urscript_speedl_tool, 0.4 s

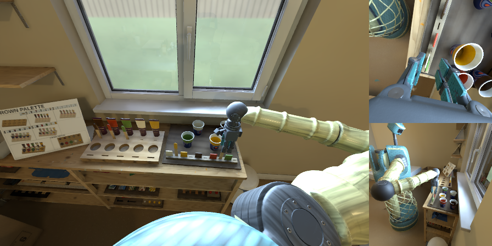R 222 595 474, 0 100 0, 9 0 100, 36. Base. Head -37 42. Camera 741, 0 67 74, 100 0 0

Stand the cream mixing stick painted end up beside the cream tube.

speedl(in_tool([0.000, -0.001, 0.000, 0.00, 0.00, 0.00]), a=5)
rq_move(255)
set_base([0.000, 0.000, 0.000])
set_head([0.00, 0.00])
